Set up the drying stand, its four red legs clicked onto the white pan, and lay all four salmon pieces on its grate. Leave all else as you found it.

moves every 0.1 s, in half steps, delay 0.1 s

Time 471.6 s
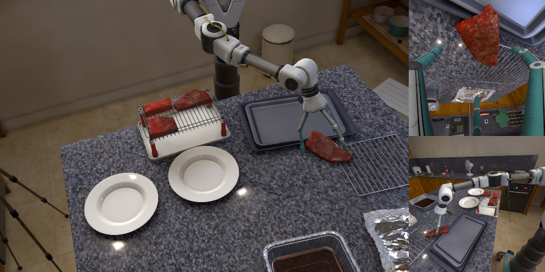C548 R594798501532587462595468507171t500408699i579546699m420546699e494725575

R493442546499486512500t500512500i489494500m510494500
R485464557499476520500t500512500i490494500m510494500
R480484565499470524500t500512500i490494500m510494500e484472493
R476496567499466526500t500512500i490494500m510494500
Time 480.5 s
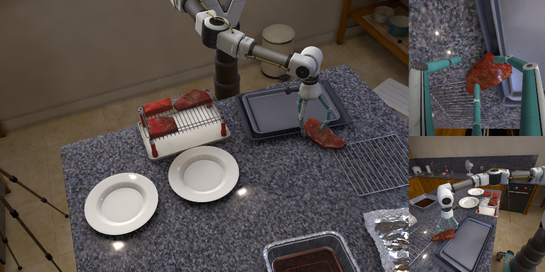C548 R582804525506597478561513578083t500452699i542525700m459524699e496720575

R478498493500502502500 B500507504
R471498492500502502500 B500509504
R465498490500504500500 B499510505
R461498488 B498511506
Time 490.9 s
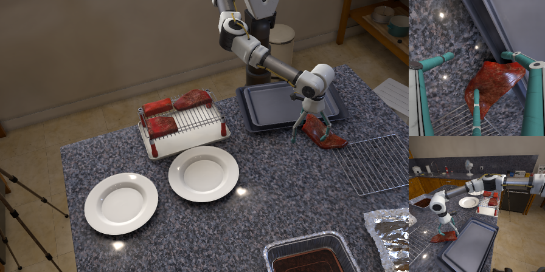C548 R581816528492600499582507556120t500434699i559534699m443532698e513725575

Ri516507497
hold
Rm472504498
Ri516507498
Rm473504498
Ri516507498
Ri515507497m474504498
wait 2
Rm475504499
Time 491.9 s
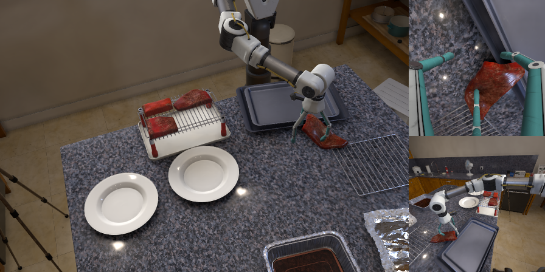C548 R581816528492600500582507556119t500434699i558533700m442532699e514725575

hold
Rm476504499
Ri515508497
hold
hold
Ri516509497
Rm476505499
hold
hold
Rm477505499
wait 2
R496530506505506512500t500497500i519510497m474506498
R494530508505508512500t500498500m475506498
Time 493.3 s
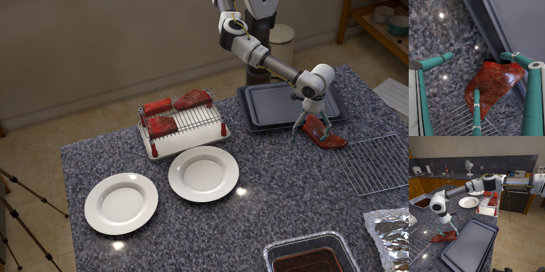C548 R581816528492600500583507556119t500434699i557533700m443532699e513725575

R493530510505510512500t500495500i523512496m472508497
R493530512505510512500t500499500i521511496m473506498
R491530513505510512500t500495500i527514495m470508497
R491530513507510512500t500499500i525513496m473506498
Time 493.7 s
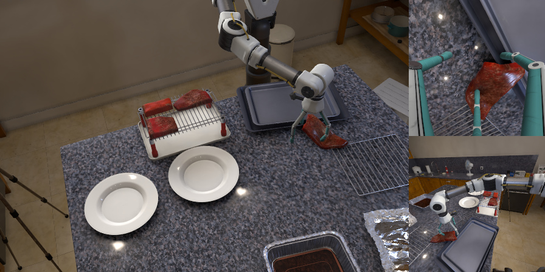C548 R580816529493600500585506553123t500430700i557534700m441535699e512725574

R491530513507510512500t500494500i531516494m469508496
R493530512t500499500i528513494m472505497
R493530512505508512500t500494500i534516491m467507495
R493530514505508512500t500498500i532514491m470505495
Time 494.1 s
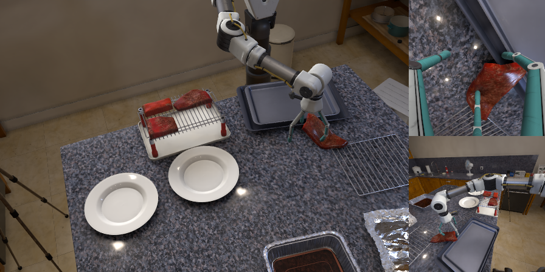C548 R579816530494600501587505549132t500425700i560537701m439538699e511725574

R491530515507508512500t500493500i538518489m465508494
R491530515507508512500t500498500i536516489m468505494
R491530515507508512500t500493500i541518487m464507493
R493530514507508514500i542518486m464506492
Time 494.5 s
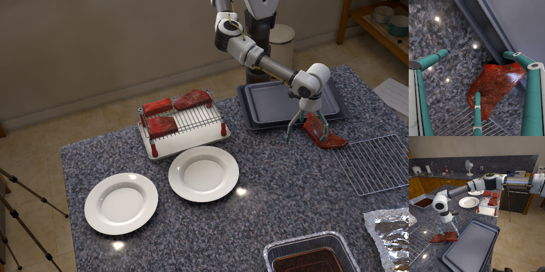C548 R579816530495600501588504547141t500420700i563539701m435540700e509725574

R495530512i539517486
R497530510507504514500i538516485m467504492
Ri537515484m467503492
Ri536514484m466503492
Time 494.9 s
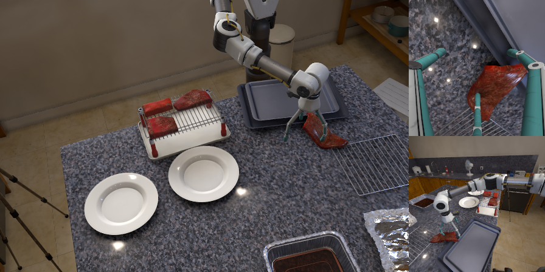C548 R578816531495600501589504544153t500415700i571543701m432542699e507725574

hold
hold
Ri521508490m483502495
Ri504501497m494502498
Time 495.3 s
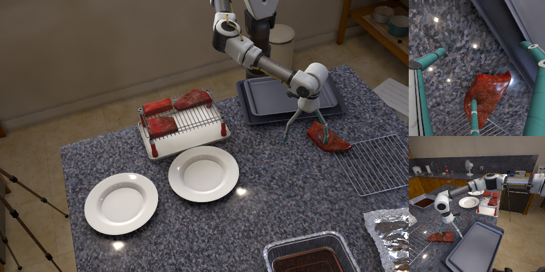C548 R578817532496600500590504544175t500415700i598553690m408542694e507725574

Ri499499500m501501501
Ri492497503m507501503
Ri488495505m511501505
Ri486494506m515500506
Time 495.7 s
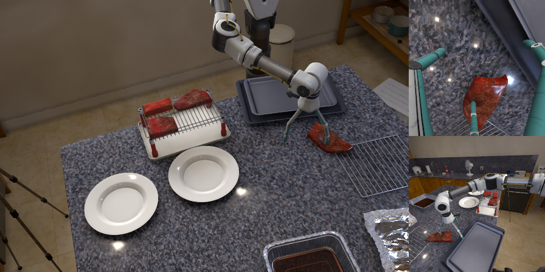C548 R578817532495600499590504544175t500415700i597552690m404544693e506725574

Ri484493507m517499507
Ri486495505m519498507
Ri487495504m521498507
Ri485495504m523497507
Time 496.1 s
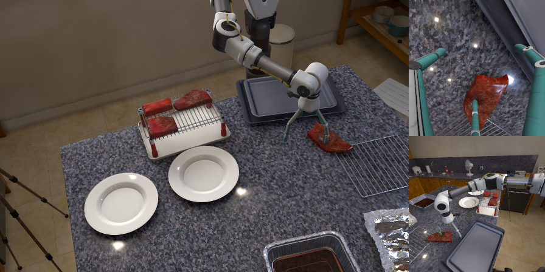C548 R578817532496600500590504543174t500415700i585546696m411545695e507725574

Ri483494505m525497508
Ri482494505m527496508
Ri481494505m528495508
Ri481494505m529495507
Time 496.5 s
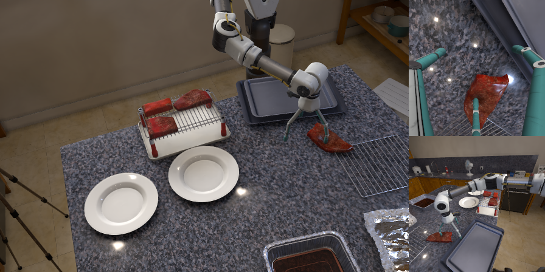C548 R579817532496600500590504543169t500415700i581545697m416545697e507725574

Ri481494504m530494507
Ri481494504m531494507
Ri482494504m531493507
Ri482494504m531493507
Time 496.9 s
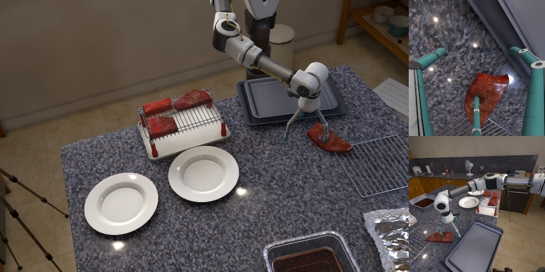C548 R579816531496600500590503543163t500415700i576543699m420545698e507725574

Ri483494503m532493506
Rm532492506
Ri486495502m532492506
hold
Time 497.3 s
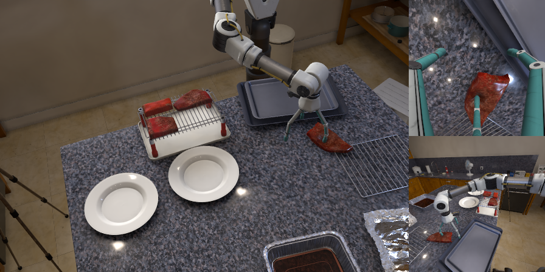C548 R579816531496600500590503543157t500415700i570541700m424544698e507725574

Ri489496502m531492506
Ri491497502m531491506
Ri493497502m531491506
Ri495498501
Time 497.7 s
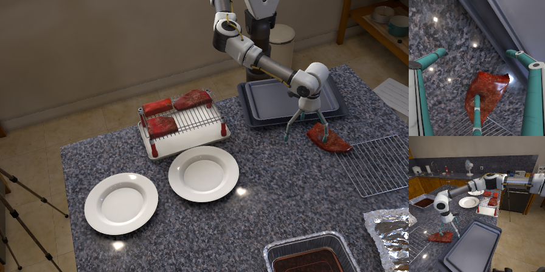C548 R579816531496600500590503543154t500415700i567540701m426544699e507725574

Ri497499501m531491506
Ri498499501
Ri499500500m530490505
Ri501500500
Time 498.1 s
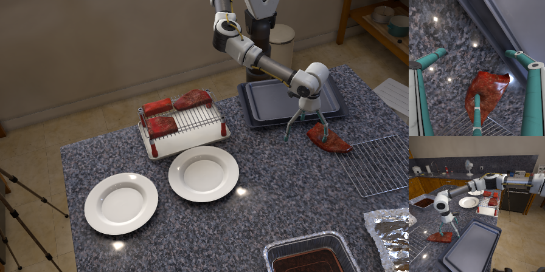C548 R579816531497600500590503542152t500415700i567540701m427543699e507725574

Ri502500499
Ri503501499
R489526511i504502499m528491505
R489514511i504502499m527491505
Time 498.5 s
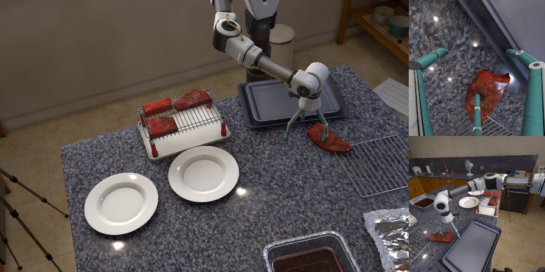C548 R579816531497600500590503543153t500415700i569541700m428543699e507725574

R489500511i503501499
R490486509i503501499m526490505
R492472508i504501499m524490505
R494446508m518492504
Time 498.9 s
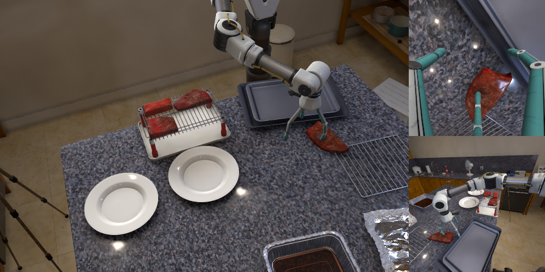C548 R578814531494600502590505543148t500415700i572542700m439540702e507723574

R503424510502498506500t500503500i498498500m497499499
R522412507490492495500t500509500i491495500m481506496
R540422504479488485500t500512500i489494500m479507495
R552436501473484480500t500501500i498499501m492502497
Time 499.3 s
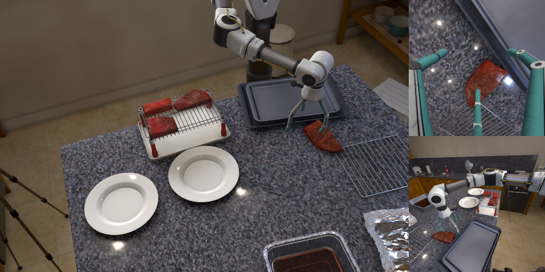C548 R581800531495600497589506546139t500424700i566538699m434539701e506716574

R558450499471484476500t500514501i480489502m521486500
R558458499471484476500t500503500i497499500m500499499
R552464499473484478500i499500499m498500499
R540472500479488481500t500505500i497498500m504498500e482488501
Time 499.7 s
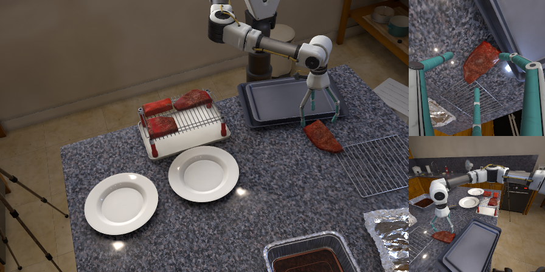C548 R592792529510597480584502554128t500429700i559534700m437536700e501712574

R530478500485492487500t500499499i503502499m501500499
R516488501492496492500
Ri506503499
Rt500499500
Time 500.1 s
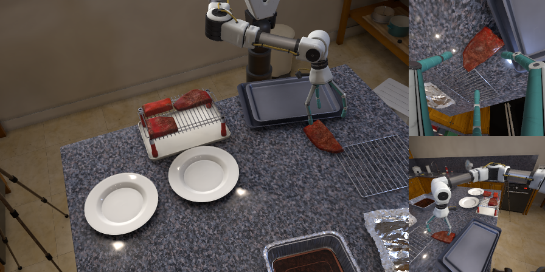C548 R596790529516595474582501557128t500429699i560535699m439535700e500710574

hold
hold
R506516498508506506500
R512534491519514509500
R517554487527522513500
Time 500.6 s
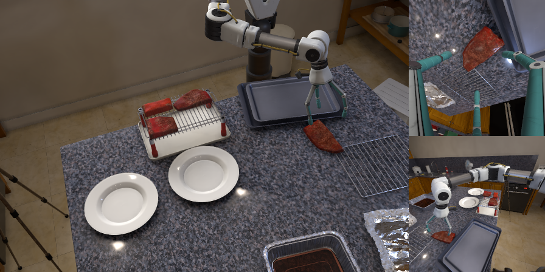C548 R596790528516595475583501556129t500429699i562535699m438536699e500711574

R521562485529526514500
R519566485529526516500
R517564487527524515500
R512568491521518511500
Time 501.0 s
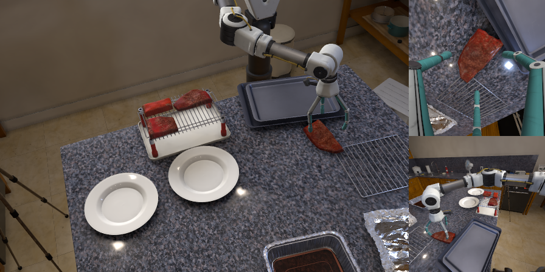C548 R598801526505599491590499544129t500429699i562535699m438536699e516718574

R506570498510512505500
R502562502504506502500
R500550502t500504500i497498500m503498500
R500530502t500509500i492496500m508495500
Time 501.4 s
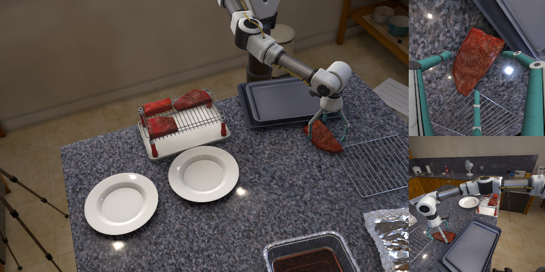C548 R599815526500600501593500536129t500429699i561535699m438536699e528727577

R500514502t500513500i489494500m511494500
Rt500513500i489493500m511494500
Rt500513500i489493500m511494500
Rt500513500i489493500m511493500
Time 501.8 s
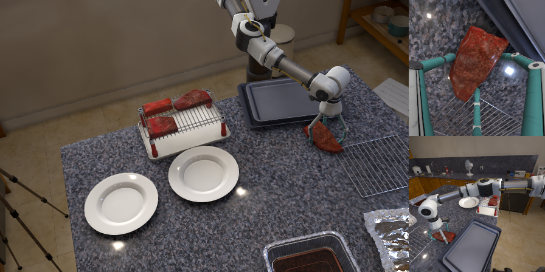C548 R599818526500600500593500536109t500440699i554532699m448531699e528728577

Rt500500501i489493500m510493500
Rt500498500i501499500m510493500
Rm510493500
R500500502t500500499m510493500
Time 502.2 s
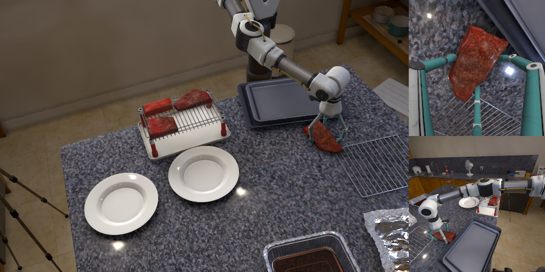C548 R599818526500600500593500536100t500440699i550531699m457526699e528728577

Rt500505500i492494500m503496499
Rt500510500i485490500m508494499
Rt500515500i481488499m512491498
Rt500515500i484489499m514491498
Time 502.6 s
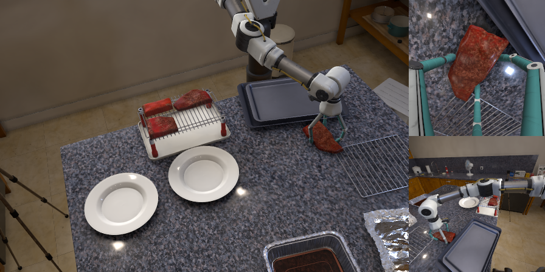C548 R599818526500600500593500536093t500441699i546528699m460524699e528728577

Rt500515500i486490499m514491498
Rt500516499i488491499m513491498
Rt500516499i488491498m513491498
Rt500516499i488491498m512491498
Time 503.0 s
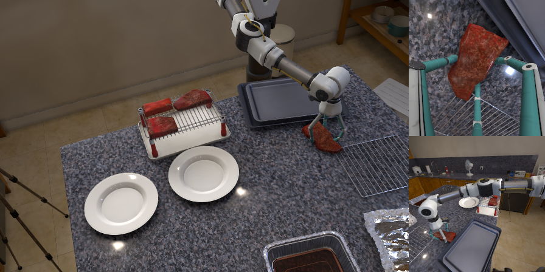C548 R599818525500600500593500536079t500447699i537524699m467522699e528728577

Rt500516499i488491498m512490498
hold
Rt500516499i488491498m512490497
hold
Rm512491497
Rt500515499i489491498
R502498502
R502494496t500515499m511491498
R501490490
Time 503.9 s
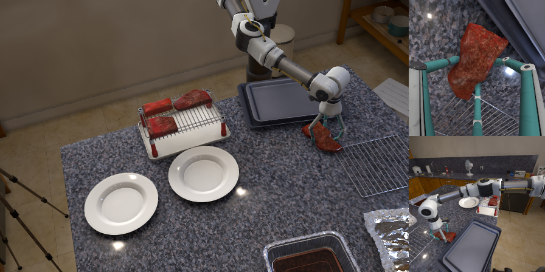C548 R599818525500600500593500536071t500450699i534522699m470520698e528728577

R501482486t500515499i489491498m511491498
R499476486t500515499m511491498
R499468490i488491498
R498462492t500515499i488490498m510490498
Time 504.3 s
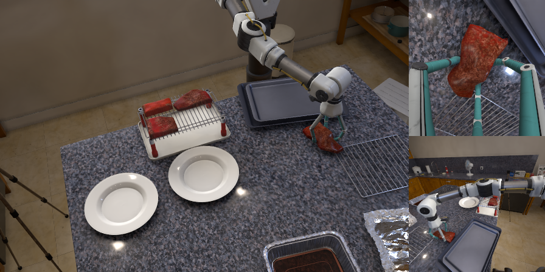C548 R599816523500600500593500536068t500452699i533522699m473519698e530727578

R498458496t500515498m510491498
R498456496t500515498i489490498m510491498
R498460498t500515498i489490498
R498464498m508492498
